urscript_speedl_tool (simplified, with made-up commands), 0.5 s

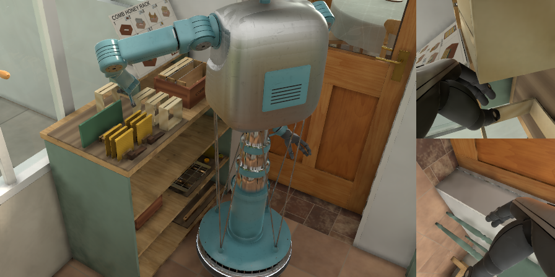R 470 1214 1575, 39 52 -76, 77 27 58, 96, tips 15 -12 123, 21 106 124, 4 106 125. L -358 926 1652, -66 61 44, -51 6 -86, 16, tips 15 -31 124, 24 -63 126, 7 -62 125. Base. Camera 1822, 2 58 81, 100 -3 0

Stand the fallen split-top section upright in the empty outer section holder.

right: speedl(in_tool([0.000, 0.000, 0.000, 0.00, 0.00, 0.00]), a=5)
right: rq_move(0)
right: set_thumb([0.000, 0.000, 0.000])
right: set_index([0.000, 0.000, 0.000])
right: set_middle([0.000, 0.000, 0.000])
left: speedl(in_tool([-0.060, -0.004, -0.054, 0.00, 0.00, 0.00]), a=5)
left: rq_move(213)
left: set_thumb([0.000, 0.000, 0.000])
left: set_index([0.000, 0.000, 0.000])
left: set_middle([0.000, 0.000, 0.000])
set_base([0.000, 0.000, 0.000])
